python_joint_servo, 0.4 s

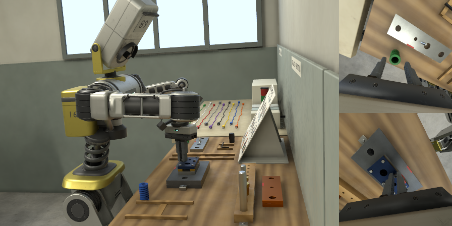R joints 88 9 -95 118 -95 87 -136, 276 26 75, 1 0 -100, -90 43 -1, 9. L joints 114 124 -107 113 -101 98 4, 192 550 80, 0 0 -100, 26 -97 0, 50. Torso joints 414. Base. Camera 564 -1435 485, -21 96 -16, 98 21 -7
right.servo_j([1.531, 0.165, -1.661, 2.057, -1.659, 1.511, -2.372])
right.gripper.move(0.009)
left.servo_j([1.994, 2.166, -1.863, 1.965, -1.762, 1.718, 0.078])
left.gripper.move(0.050)
torso.move(0.414)
base.move(0.000, 0.000, 0.000)

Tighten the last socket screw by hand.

right.servo_j([1.528, 0.168, -1.658, 2.058, -1.660, 1.512, -2.298])
right.gripper.move(0.000)
